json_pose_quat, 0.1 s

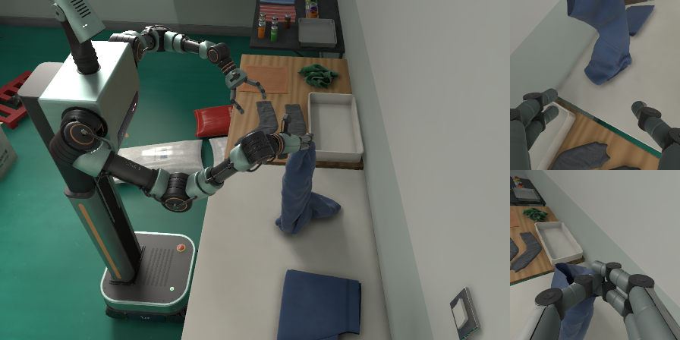R 710 -73 512, 61 66 -44, 80 -52 31, 0, tips 0 1 143, 12 3 147, -12 -3 144. L 519 282 361, 60 -51 -61, -80 -43 -43, 89, tips 0 54 145, 12 -52 147, -12 -53 147. Base. Camera 602 -953 1336, -4 67 -74, 100 7 1
{"right": {"position": [0.710, -0.073, 0.512], "rotation": [0.123, -0.704, -0.475, -0.513], "gripper": 0.000, "thumb": [0.000, 0.001, 0.143], "index": [0.012, 0.003, 0.147], "middle": [-0.012, -0.003, 0.144]}, "left": {"position": [0.519, 0.282, 0.361], "rotation": [0.028, 0.720, -0.535, 0.441], "gripper": 0.089, "thumb": [0.000, 0.054, 0.145], "index": [0.012, -0.052, 0.147], "middle": [-0.012, -0.053, 0.147]}, "base": [0.000, 0.000, 0.000]}

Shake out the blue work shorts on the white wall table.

{"right": {"position": [0.687, -0.107, 0.475], "rotation": [0.116, -0.713, -0.488, -0.489], "thumb": [0.000, 0.026, 0.125], "index": [0.012, -0.022, 0.132], "middle": [-0.012, -0.021, 0.133]}, "left": {"thumb": [0.000, 0.053, 0.145], "index": [0.012, -0.053, 0.147]}}
